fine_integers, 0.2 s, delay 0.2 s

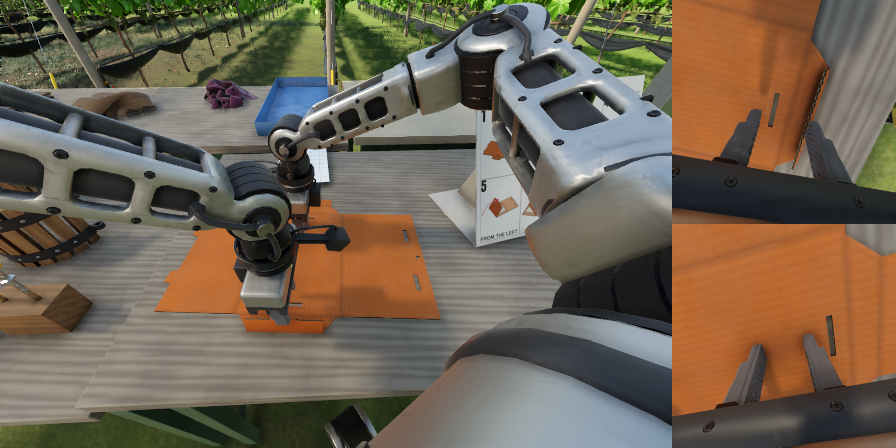R 474 -194 15, 1 0 -100, 82 -57 1, 40. L 320 -87 42, 4 -3 -100, -82 57 -5, 48. Base. Head -33 44. Camera 106 -44 400, 61 -39 -69, -54 -84 0
47415,-19367,1472,27846,14507,159,3961,31979,-8669,4174,-14470,27597,-742,4757,0,0,0,-5762,7622

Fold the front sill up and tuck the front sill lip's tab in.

46943,-19415,-428,27826,14565,-37,3968,33037,-9272,3061,-14435,27512,-951,4773,-1,1,0,-5745,7617
